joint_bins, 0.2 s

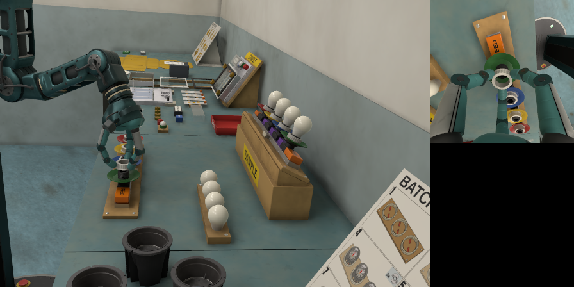R joints 14 -9 124 -13 -77 -161, 365 -97 896, 0 0 -100, -82 57 0, 34, tips 0 -25 152, 22 13 152, -22 13 153. Torso joints 756. Base. Camera 612 -1066 1318, -2 94 -34, 100 5 7

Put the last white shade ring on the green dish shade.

129 129 125 128 129 127 34 128 128 128 128 128 128 128 128 128 128 128 128 128
